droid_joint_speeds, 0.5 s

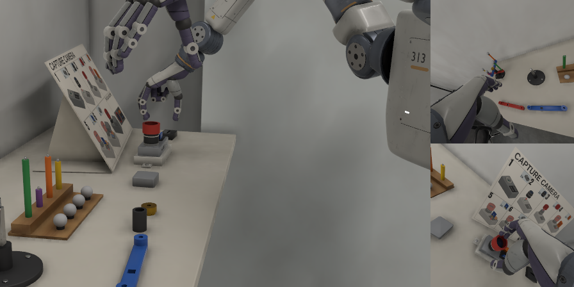R joints -10 139 -48 108 0 0 149, 389 -626 127, 0 0 -100, 84 -54 0, 60, tips 15 10 125, 24 85 126, 7 85 126, -10 40 66, -22 39 59. L joints 111 8 -84 73 -106 89 -117, 624 -38 346, 0 0 -100, -100 0 0, 96, tips 15 12 123, 21 -106 124, 4 -106 125, -13 -107 122, -28 -104 102. Torso joints 678. Camera 889 675 447, -43 -86 -27, -90 44 4

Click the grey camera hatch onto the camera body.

[-0.34, 0.25, 0.46, 0.21, 0.92, -0.28, -0.47, 0.34, 0.000, 0.000, 0.000, 0.000, 0.000, 0.000, 0.000, 0.000, 0.000, 0.000, 0.000, 0.000, 0.000, 0.000, 0.000, 0.00, 0.00, 0.00, 0.00, 0.00, 0.00, 0.00, 0.00, 0.000, 0.000, 0.000, 0.000, 0.000, 0.000, 0.000, 0.000, 0.000, 0.000, 0.000, 0.000, 0.000, 0.000, 0.000, 0.000]
